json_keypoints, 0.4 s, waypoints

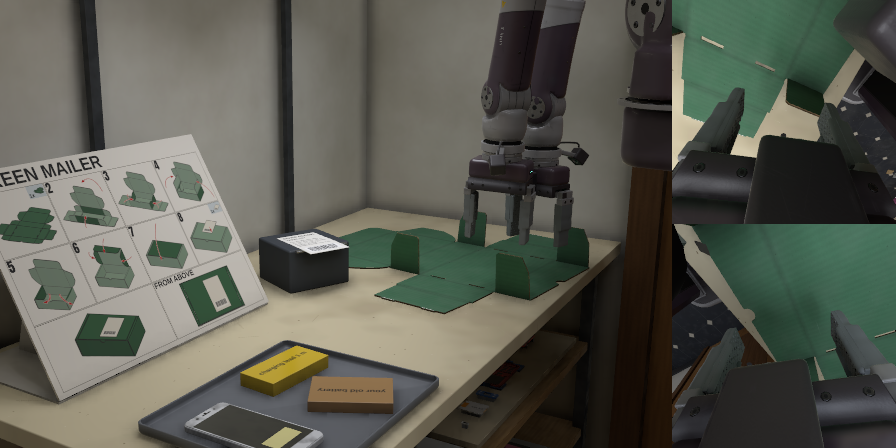R 383 -116 79, -2 2 -100, 98 -21 -2, 94. L 393 5 104, 3 -1 -100, -97 -25 -3, 80. Base. Camera -278 1191 455, 63 -74 -24, -76 -65 0
{"right": {"points": [385.1, -118.1, 198.7, 326.8, -104.4, 80.2, 438.3, -128.1, 77.4]}, "left": {"points": [389.6, 5.9, 223.6, 345.0, -8.0, 102.4, 441.7, 17.2, 105.1]}, "base": [0.0, 0.0, 0.000]}

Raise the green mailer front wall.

{"right": {"points": [372.0, -110.6, 173.1, 309.7, -112.1, 55.7, 423.6, -110.4, 50.6]}, "left": {"points": [360.6, 6.3, 222.5, 311.1, 5.8, 102.3, 411.0, 8.2, 102.7]}, "base": [-0.1, 0.0, 0.000]}
